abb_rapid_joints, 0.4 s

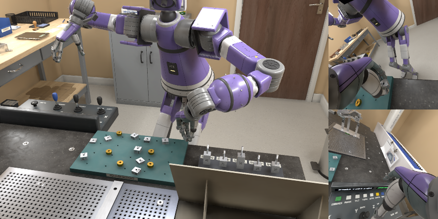R joints 130 96 -74 143 80 -93 61, 350 -332 272, 0 0 -100, 95 -30 0, 96, tips 15 -12 123, 21 106 124, 4 106 125, -13 107 122. L joints 86 65 -69 102 114 -89 -93, 382 248 69, 0 0 -100, 60 80 0, 19, tips 15 -31 124, 23 -65 125, 6 -65 125, -10 -42 56. Torso joints 440. Camera 1225 640 695, -76 -44 -48, -50 87 -1
T_ROB_R: MoveAbsJ [129.5,96.1,-73.8,142.7,80.3,-92.6,61.1], vmax, fine, tool0;
T_ROB_R: g_MoveTo 96.0;
T_ROB_R: Set_thumb [15.0,-12.0,123.1];
T_ROB_R: Set_index [21.1,105.6,124.2];
T_ROB_R: Set_middle [4.0,106.3,125.3];
T_ROB_R: Set_ring [-12.5,106.7,121.6];
T_ROB_L: MoveAbsJ [86.0,64.9,-69.2,101.6,114.3,-88.6,-93.3], vmax, fine, tool0;
T_ROB_L: g_MoveTo 19.4;
T_ROB_L: Set_thumb [15.1,-30.8,124.0];
T_ROB_L: Set_index [23.4,-65.4,125.1];
T_ROB_L: Set_middle [5.7,-64.9,124.9];
T_ROB_L: Set_ring [-9.8,-42.4,55.9];
Set_torso [439.7];

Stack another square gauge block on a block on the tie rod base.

T_ROB_L: MoveAbsJ [83.6,73.1,-66.6,103.1,116.9,-81.2,-85.8], vmax, fine, tool0;
T_ROB_L: g_MoveTo 4.7;
T_ROB_L: Set_thumb [16.2,-44.7,119.5];
T_ROB_L: Set_index [22.5,-59.3,123.3];
T_ROB_L: Set_middle [5.5,-57.9,122.2];
T_ROB_L: Set_ring [-9.8,-42.5,55.8];
